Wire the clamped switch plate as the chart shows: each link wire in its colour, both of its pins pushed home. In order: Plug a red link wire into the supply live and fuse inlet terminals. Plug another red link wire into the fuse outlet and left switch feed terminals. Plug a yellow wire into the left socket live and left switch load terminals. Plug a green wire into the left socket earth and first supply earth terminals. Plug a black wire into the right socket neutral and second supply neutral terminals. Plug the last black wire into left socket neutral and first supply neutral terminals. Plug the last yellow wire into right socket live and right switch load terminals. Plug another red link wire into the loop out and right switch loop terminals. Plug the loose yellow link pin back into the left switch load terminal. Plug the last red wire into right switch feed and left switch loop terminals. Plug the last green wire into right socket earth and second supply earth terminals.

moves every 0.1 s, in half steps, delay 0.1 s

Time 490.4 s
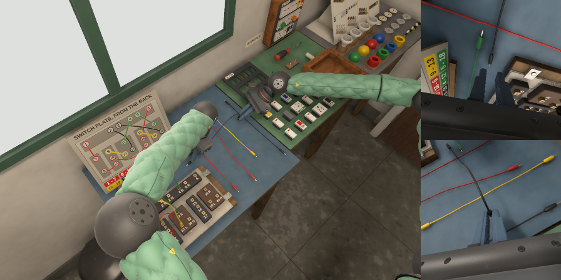C559 R532747426435571471460500591008e684678399 L483744376476594474572500431018e465634281

hold
hold
L499508498488498513500e533532543
L497520497473496527500e548562567
L500530500465494533500e567578588
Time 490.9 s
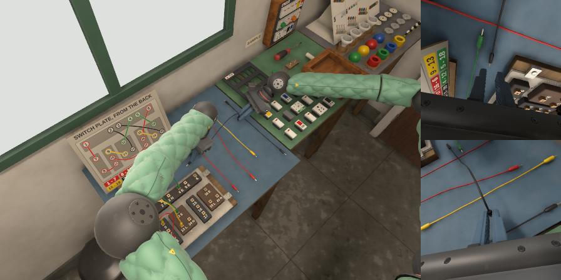C559 R532746426435571472460500591008e684678399 L483745376471591469573500431018e469637286

L496534499465494533500
L497528497471496527500
L497522495480496519500
L497512495491498510500
L499508496
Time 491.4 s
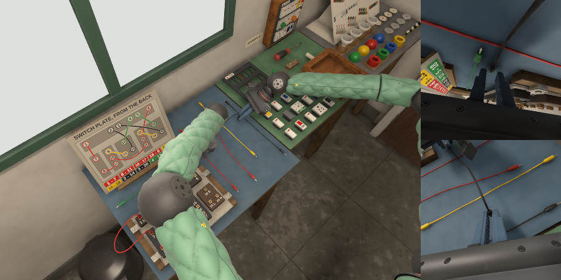C559 R532747426435571471459500591008e684678399 L482753376455571447576500435018e481647299

L499502498
L501500498500500500483
hold
hold
hold
